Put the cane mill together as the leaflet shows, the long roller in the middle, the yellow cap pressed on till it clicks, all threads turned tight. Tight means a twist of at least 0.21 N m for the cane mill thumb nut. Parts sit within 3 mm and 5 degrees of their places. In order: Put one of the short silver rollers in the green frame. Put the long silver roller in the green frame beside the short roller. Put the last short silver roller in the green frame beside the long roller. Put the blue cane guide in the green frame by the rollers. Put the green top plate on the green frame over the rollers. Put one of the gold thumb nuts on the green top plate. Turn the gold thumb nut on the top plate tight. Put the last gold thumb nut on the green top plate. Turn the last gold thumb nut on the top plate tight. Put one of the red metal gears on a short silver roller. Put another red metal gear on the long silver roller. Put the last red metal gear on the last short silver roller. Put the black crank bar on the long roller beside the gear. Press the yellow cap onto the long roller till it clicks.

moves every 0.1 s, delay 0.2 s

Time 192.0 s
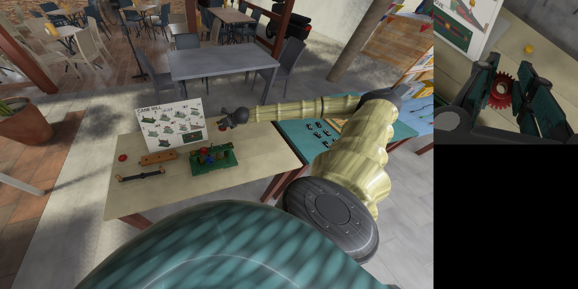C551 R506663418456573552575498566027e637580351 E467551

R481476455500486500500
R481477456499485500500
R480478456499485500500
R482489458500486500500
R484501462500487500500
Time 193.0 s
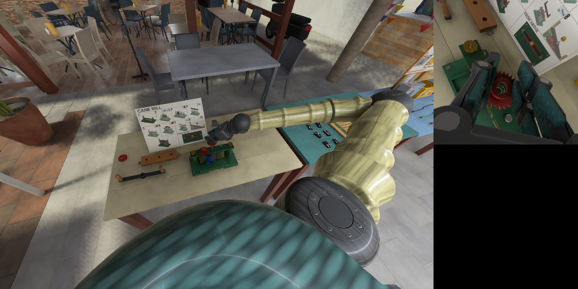C551 R491655383439573531544499590027e640578348 E467551

hold
hold
hold
R499500500
hold
hold
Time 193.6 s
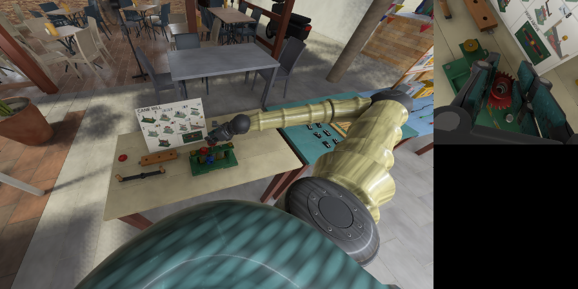C551 R491655383439573531544499590027e640578349 E467551

hold
R500500499
R499503499
R499505500
R499505500
R500504499
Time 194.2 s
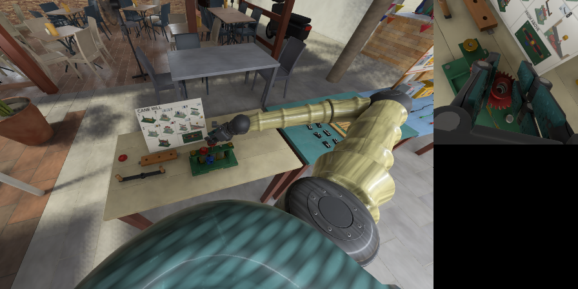C551 R491656383439573531544499590027e639579349 E467551

R500504499
R500505499
R500505499
R500504500
R499504500
